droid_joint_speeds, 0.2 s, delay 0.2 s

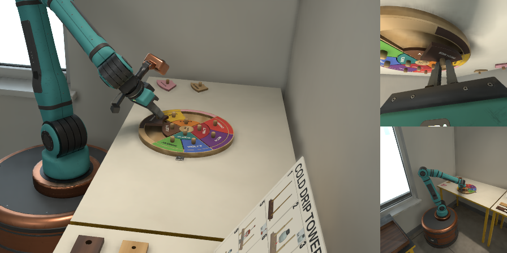R joints 16 -22 141 48 60 -109, 443 41 57, 33 57 -75, -91 40 -10, 13. Base. Camera 1132 -1115 687, -39 80 -45, 88 46 6

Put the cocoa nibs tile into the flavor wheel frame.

[0.01, 0.00, 0.00, 0.00, 0.00, -0.01, 1.00, 0.000, 0.000, 0.00]
